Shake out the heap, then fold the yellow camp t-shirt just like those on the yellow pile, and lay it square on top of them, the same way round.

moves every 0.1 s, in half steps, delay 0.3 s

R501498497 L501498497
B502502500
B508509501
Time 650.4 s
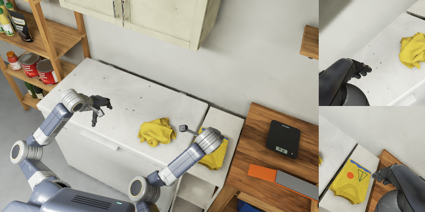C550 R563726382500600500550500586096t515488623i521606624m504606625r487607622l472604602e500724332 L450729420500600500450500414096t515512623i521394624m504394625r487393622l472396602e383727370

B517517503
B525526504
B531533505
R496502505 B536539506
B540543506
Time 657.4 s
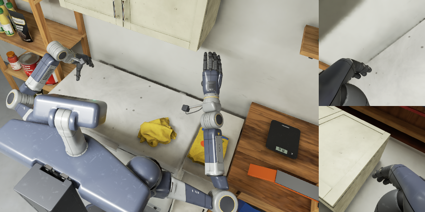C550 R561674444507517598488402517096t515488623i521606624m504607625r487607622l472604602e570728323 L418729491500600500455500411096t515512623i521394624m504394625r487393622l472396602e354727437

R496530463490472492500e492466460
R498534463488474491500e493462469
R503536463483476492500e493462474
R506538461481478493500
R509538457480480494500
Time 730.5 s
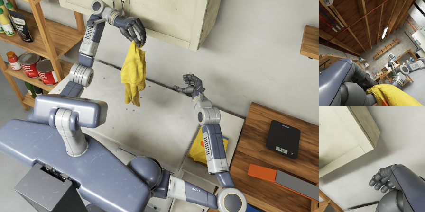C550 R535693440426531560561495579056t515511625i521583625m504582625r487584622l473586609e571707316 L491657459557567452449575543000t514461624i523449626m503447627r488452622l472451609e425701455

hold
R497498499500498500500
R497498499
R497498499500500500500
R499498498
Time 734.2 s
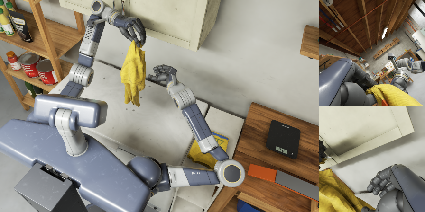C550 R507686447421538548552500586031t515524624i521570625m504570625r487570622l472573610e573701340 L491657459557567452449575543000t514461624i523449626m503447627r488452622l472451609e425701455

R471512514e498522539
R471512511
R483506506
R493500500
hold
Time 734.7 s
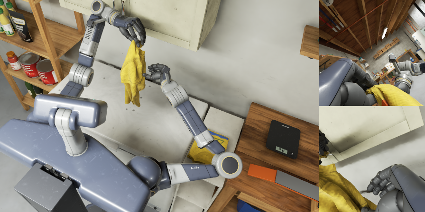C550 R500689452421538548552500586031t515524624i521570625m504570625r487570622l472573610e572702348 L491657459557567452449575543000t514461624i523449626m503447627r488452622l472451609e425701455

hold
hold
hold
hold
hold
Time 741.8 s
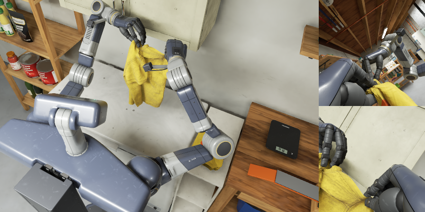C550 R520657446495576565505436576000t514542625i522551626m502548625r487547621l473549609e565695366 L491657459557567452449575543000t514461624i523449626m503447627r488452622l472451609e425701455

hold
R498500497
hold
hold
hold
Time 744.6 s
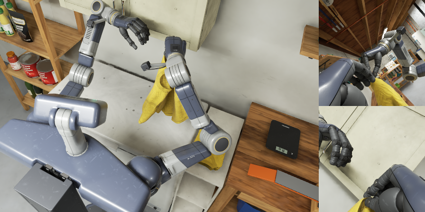C550 R520655446500576565501435576000t514542625i522551626m502548625r487547621l473549609e564694369 L491657459557567452449575543048t515486624i521422625m504423625r487423621l472420609e425701455

hold
hold
hold
hold
hold
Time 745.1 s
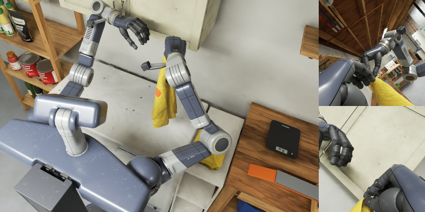C550 R520655446500576565501435576000t514542625i522551626m502548625r487547621l473549609e564694369 L491657459557567452449575543047t515485624i521422625m504422625r487421621l472420609e425701455

hold
hold
hold
hold
hold
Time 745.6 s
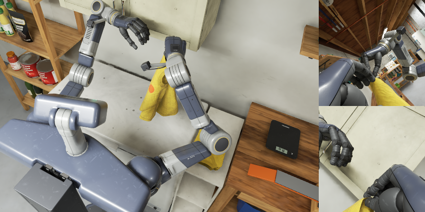C550 R520655446500576565501435576000t514542625i522551626m502548625r487547621l473549609e564694369 L491657459557567452449575543047t515485624i521422625m504422625r487421621l472420609e425701455

hold
L488496503500496500500
L471492511500492500500
L461490517500490500500
L459492518500488500500
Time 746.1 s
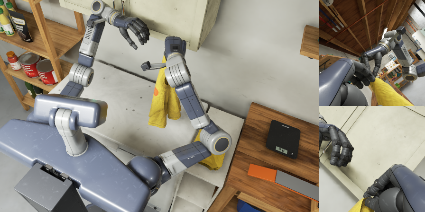C550 R520655446500576565501435576000t514542625i522551626m502548625r487547621l473549609e564694369 L491657459557567452449575543047t515485624i521422625m504422625r487421621l472420609e425701455

L460492515501488502500
L461490517501488502500
L463488516500490500500e467492504
L463490516500490500500
L473494510500492500500
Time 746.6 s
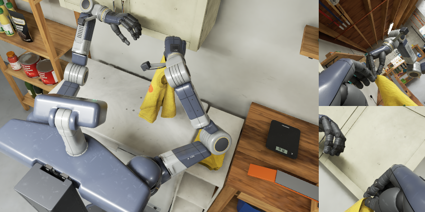C550 R520655446500576565501435576000t514542625i522551626m502548625r487547621l473549609e564694369 L482655464561567458445574538047t515485624i521422625m504422625r487421621l472420609e419701456

L487496501
hold
hold
hold
hold
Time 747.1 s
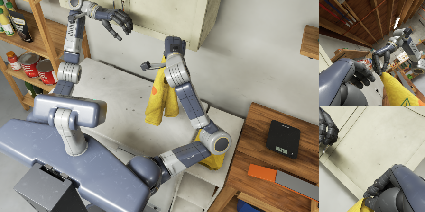C550 R520655446500576565501435576000t514542625i522551626m502548625r487547621l473549609e564694369 L474653468564567463442574534047t515485624i521422625m504422625r487421621l472420609e412700457

L500500496
L501500494
hold
hold
hold
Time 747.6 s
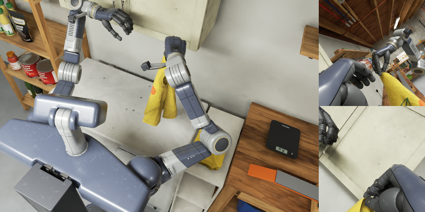C550 R520655446500576565501435576000t514542625i522551626m502548625r487547621l473549609e564694369 L475653468564567462442574534047t515485624i521422625m504422625r487421621l472420609e412700457

hold
hold
hold
hold
hold
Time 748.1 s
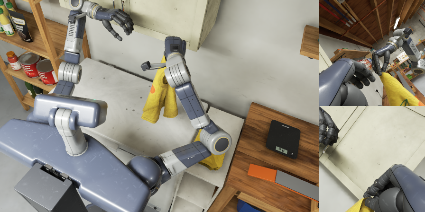C550 R520655446500576565501435576000t514542625i522551626m502548625r487547621l473549609e564694369 L475654468564567462442574534047t515485624i521422625m504422625r487421621l472420609e412700457

hold
hold
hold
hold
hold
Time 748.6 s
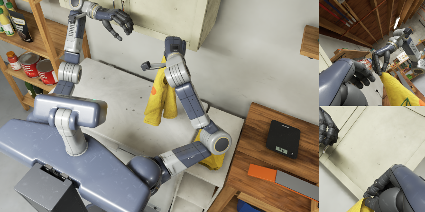C550 R520655446500576565501435576000t514542625i522551626m502548625r487547621l473549609e564694369 L475654468564567462442574534047t515485624i521422625m504422625r487421621l472420609e412700457

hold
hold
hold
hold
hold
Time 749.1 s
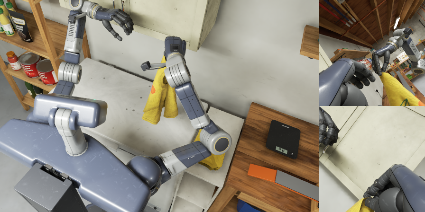C550 R520655446500576565501435576000t514542625i522551626m502548625r487547621l473549609e564694369 L475654468564567462442574534047t515485624i521422625m504422625r487421621l472420609e412700457

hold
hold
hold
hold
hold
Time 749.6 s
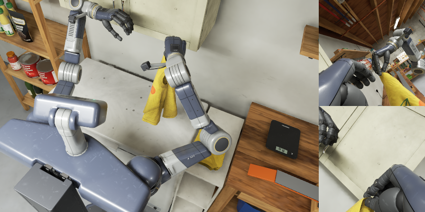C550 R520655446500576565501435576000t514542625i522551626m502548625r487547621l473549609e564694369 L475654468564567462442574534047t515485624i521422625m504422625r487421621l472420609e412700457

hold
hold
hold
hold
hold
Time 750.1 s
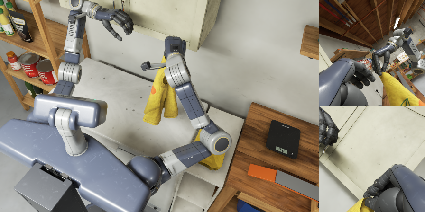C550 R520655446500576565501435576000t514542625i522551626m502548625r487547621l473549609e564694369 L475654468564567462442574534047t515485624i521422625m504422625r487421621l472420609e412700457

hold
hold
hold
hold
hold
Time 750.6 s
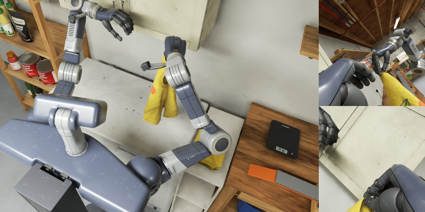C550 R520655446500576565501435576000t514542625i522551626m502548625r487547621l473549609e564694369 L475654468564567462442574534047t515485624i521422625m504422625r487421621l472420609e412700457

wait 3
Re490514525
Re473536562
Re456546581
Re442542585
R499498498501500497500e433536582
R498498497e429528572
Re424524566
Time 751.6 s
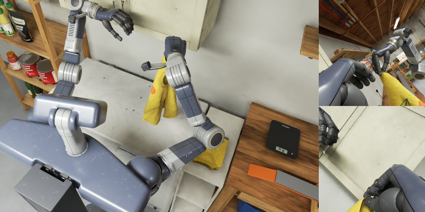C550 R520655445499576565501435576000t514542625i522551626m502548625r487547621l473549609e558700380 L475654468564567462442574534047t515485624i521422625m504422625r487421621l472420609e412700457

Re421516559
Re417510552
Re413502545
Re413500538
Re409492531
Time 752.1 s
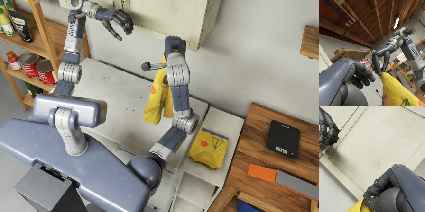C550 R520655446500576565500435576000t514542625i522551626m502548625r487547621l473549609e538707399 L475653468564567462442574534047t515485624i521422625m504422625r487421621l472420609e412700457

Re409486524
Re413484516
Re414478509
Re412474503
Re412468496
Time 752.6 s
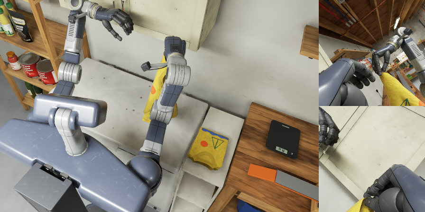C550 R520655446500576565500435576000t514542625i522551626m502548625r487547621l473549609e513706409 L475654468564567462442574534047t515485624i521422625m504422625r487421621l472420609e412700457

R501498497500502500500e421468490 L500498496500498500500t500497500i500503500m500503500r500503500l500502500
R503500498498504501500e453480492 L494502499496494500500t500494499m500501500
R506502499497510499500 L489506502491490501500t500497500m500502500
R510504501498514501500 L484512505484484501500t500494499i500502500
R511506503497518502500 L478516507477480500500t500501500i500501500
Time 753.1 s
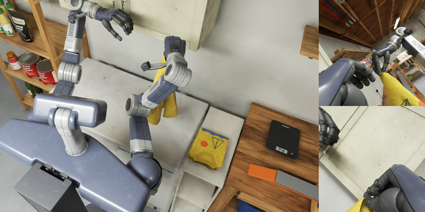C550 R520655446500576565500435576000t514542625i522551626m502548625r487547621l473549609e490698409 L475653468564567463442574533046t515484624i521422625m504423625r487422621l472420609e412700457

R511506503497520502500 L475518506475478501500
R511506503497518502500 L477520505477478500500
R513506502497518502500t505532484 L480522503477478500500
R514506503497518502500 L482522502475478501500
R514508503497518502500 L484524501475480501500
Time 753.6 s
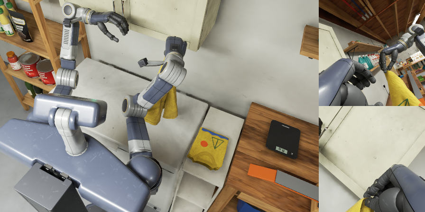C550 R523657447507578562512438577000t514542625i522551626m502548625r487547621l473549609e488700409 L470657470569561462438577511040t515480624i521425625m504425625r487424621l472422609e406712458

R514508503497520502500 L485526502476480503500
R513506502496520500500 L486526500476478503500
R513506502495518503500 L487526498477478500500
R513506502497518502500 L489528497477478500500e468544482
R514506503497518502500 L491530496476478503500
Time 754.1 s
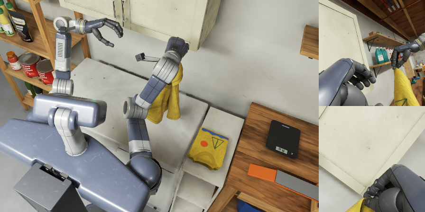C550 R526659449516580557527441576000t514542625i522551626m502548625r487547621l473549609e489703410 L465664472576554464438575480041t515481624i521425625m504425625r487424621l472422609e398726456

R512506504497518502500 L491530494476478503500
R512508504497518502500 L494530494477478500500
R514508503497518502500 L494532494477478500500
R514506503497518502500 L494532494476478503500
R513506502497520502500 L497532492476480503500
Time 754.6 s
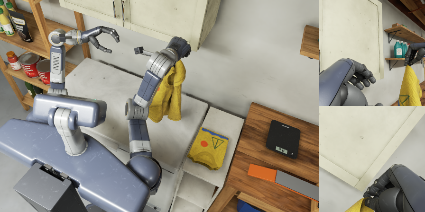C550 R530661450524583550541444572000t514542625i522551626m502548625r487547621l473549609e490706410 L462672472583547470444566450041t515481624i521425625m504425625r487424621l472422609e390738452

R513506502495520503500 L497532492475480501500
R514506503495518503500 L498536489475480501500
R514506503497518502500 L500538488473482502500
R512508504497518502500 L504540488472482501500
R514508503497518502500 L504542488472482501500
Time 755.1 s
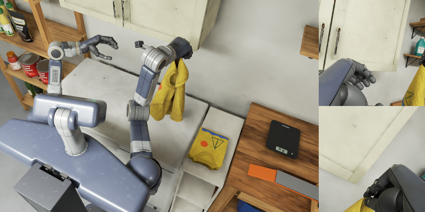C550 R533663452530586542555448566000t514542625i522552626m502548625r487547621l473549609e491708410 L461681472588542477456551426041t515481624i521425625m504425625r487424621l472422609e385747446

R514506503497518502500 L506544487473482502500
R514506503497518502500 L507544484473482502500e495526480
R514506503497518502500 L508548483473482502500e496524479
R512506504497518502500 L508548483475482501500e501524478
R511506503497518502500 L511542484477484500500
